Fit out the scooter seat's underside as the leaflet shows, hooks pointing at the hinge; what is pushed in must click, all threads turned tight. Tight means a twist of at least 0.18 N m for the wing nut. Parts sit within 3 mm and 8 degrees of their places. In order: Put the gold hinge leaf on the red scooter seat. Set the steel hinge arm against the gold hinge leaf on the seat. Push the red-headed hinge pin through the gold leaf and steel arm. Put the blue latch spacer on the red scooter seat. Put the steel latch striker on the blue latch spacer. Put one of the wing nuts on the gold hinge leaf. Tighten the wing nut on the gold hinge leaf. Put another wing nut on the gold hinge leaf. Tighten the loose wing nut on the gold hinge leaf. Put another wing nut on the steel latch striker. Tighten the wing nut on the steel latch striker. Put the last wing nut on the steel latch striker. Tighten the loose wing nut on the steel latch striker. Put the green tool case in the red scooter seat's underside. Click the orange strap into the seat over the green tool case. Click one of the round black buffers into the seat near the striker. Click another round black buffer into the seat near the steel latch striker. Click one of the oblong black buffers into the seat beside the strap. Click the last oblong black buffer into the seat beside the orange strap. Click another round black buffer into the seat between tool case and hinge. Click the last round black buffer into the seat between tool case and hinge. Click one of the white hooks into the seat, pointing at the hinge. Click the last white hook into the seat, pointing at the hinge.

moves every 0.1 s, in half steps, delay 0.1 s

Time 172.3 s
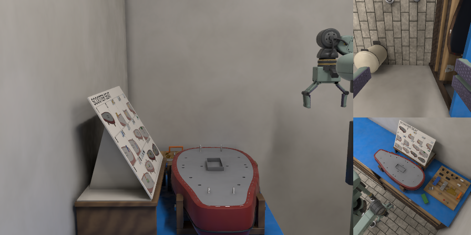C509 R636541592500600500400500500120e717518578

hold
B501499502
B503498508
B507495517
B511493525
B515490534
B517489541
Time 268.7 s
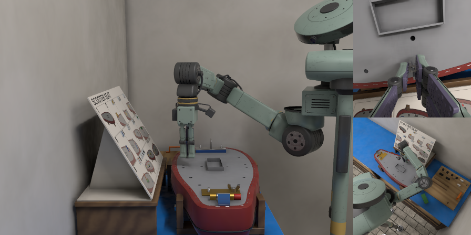C509 R510568537500600501481501402010e545525621

R519498383
R521496383498498501500e456500404
R521498385e453516401
R521500383e462512394
R521498385500498500500
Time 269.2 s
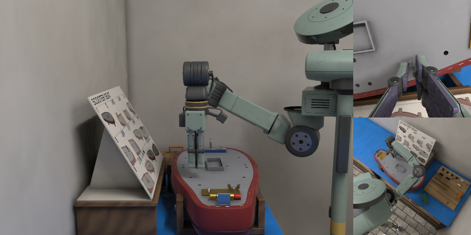C509 R515568507500600500482500402010e532526596

R521498385
R520498387
R515508409
R511514439
R504512470498498501500
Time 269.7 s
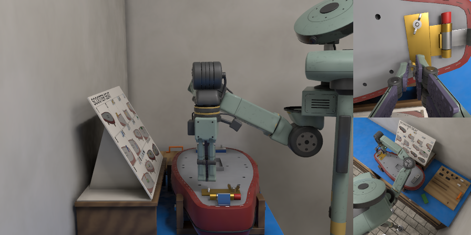C509 R521568480500600501483501401010e529526569

R501504489498498501500
hold
hold
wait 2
R500502500
R500504500
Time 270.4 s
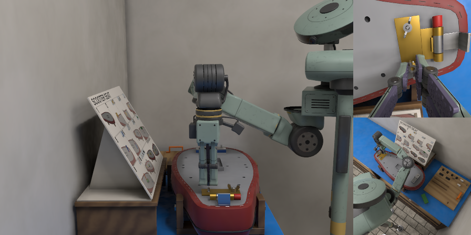C509 R521569478500600500484500401010e529526566

R500506500
R498508501
R498510501
R500510500
R500510500
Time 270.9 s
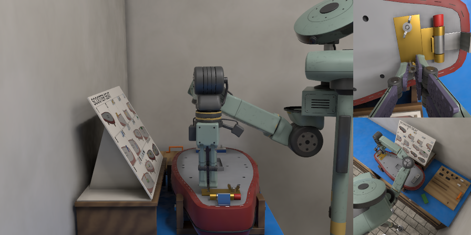C509 R521571478500600500484500401010e528527566

R500510500
R500508500
hold
hold
R500504500500540500500
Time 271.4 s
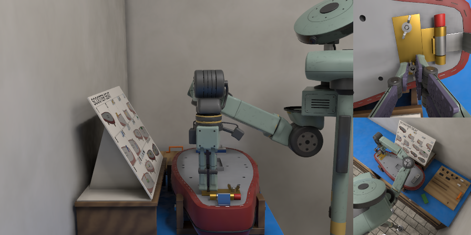C509 R521573478500600500484500401011e528528566

R500504500500580500500e498504501
R500504500500600500500
R500504500500602500500e498506499
R500504500500604500500e498506501
R500504500500604500500
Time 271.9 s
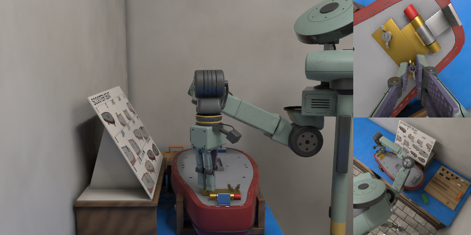C509 R521573478500600500430500428011e528527566

R500504500500604500500e498504501
R500504500500602500500
R500504500500602500500e500500500
R500504500500602500500e496508499
R500504500500604500500
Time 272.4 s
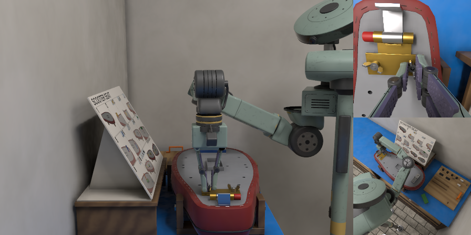C509 R521573477500600500400500509011e528527566

R500504500500602500500e498504501
R500504500500602500500e498506501
R498504501500598500518
R500504500500564500500
hold
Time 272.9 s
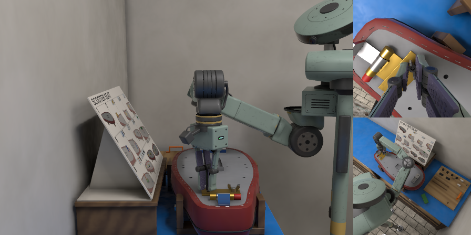C509 R521573477500600500444500583011e528528566

hold
R500500500
hold
R498498501
R493490504
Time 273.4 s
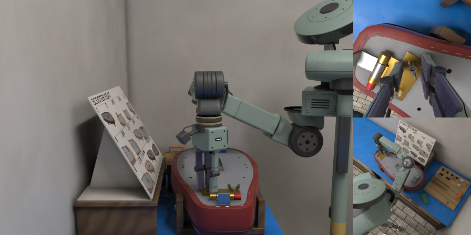C509 R521573477500600500454500589029e528527566

R487482507
R477486506
R470494506
R472502520
R480500532
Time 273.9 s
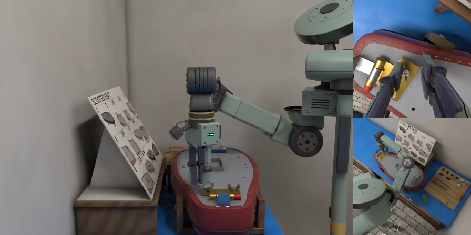C509 R516571479500600500454500589029e528527567

R491490527
R503482512
R530480496
R546488494
R547500496
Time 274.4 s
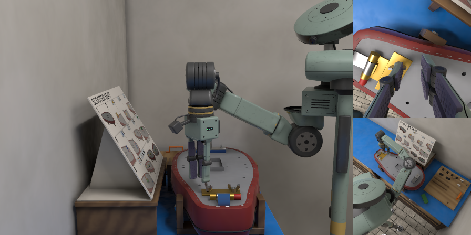C509 R518568482500600500454500589029e529525570

R534510497e492516502
R517516495e484532496
R500520494e485532491
R486514487e492518486
R475506482
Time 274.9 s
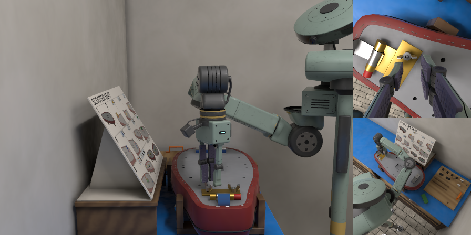C509 R523571481500600500454500589029e527528570

R463500485
R455500495
R460500515
R477500531
R491490527
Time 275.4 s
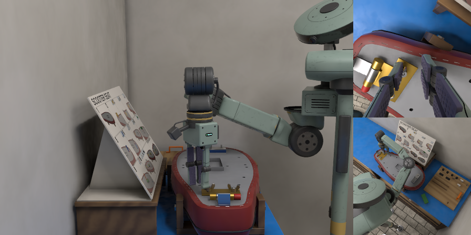C509 R515571480501600500454500589030e527530567

R505480511
R530480496
R546488494
R545502496
R532510498
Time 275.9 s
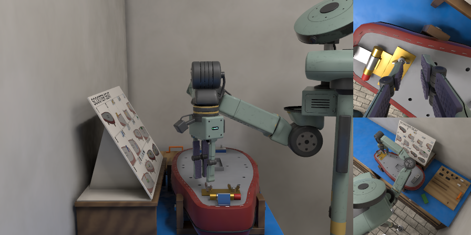C509 R521568482500600500454500589029e528528570

R517516495
R502518493
R486514487
R473506482
R463500485
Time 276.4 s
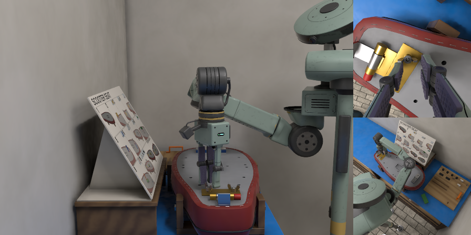C509 R522571480500600500454500589029e527529569

R457500495
R463502516
R476498533
R489488528
R504480514
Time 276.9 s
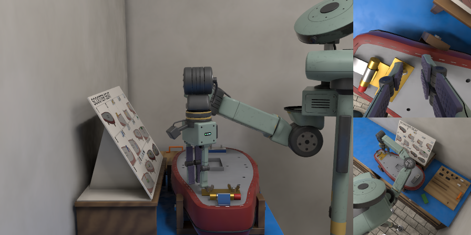C509 R514571482500600500454500589029e527530569

R530482496500500500500
R548490493
R547502496
R532508498
R517516495
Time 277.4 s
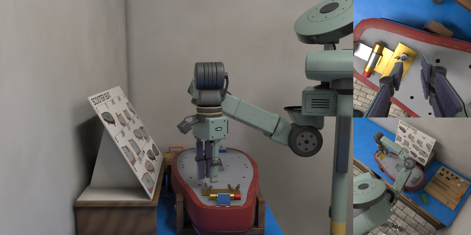C509 R522568482500600500454500589029e528527570

R505518495
R499514496
hold
hold
hold
R487500489
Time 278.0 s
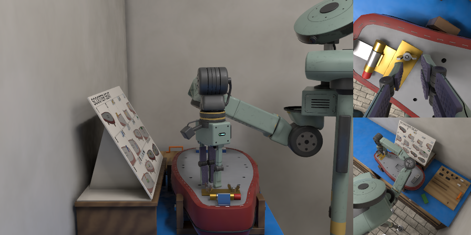C509 R524571481500600500454500589029e527528570

R473500482
R460502484
R457502495e496512491
R463500516e495510512
R478498533e497504528
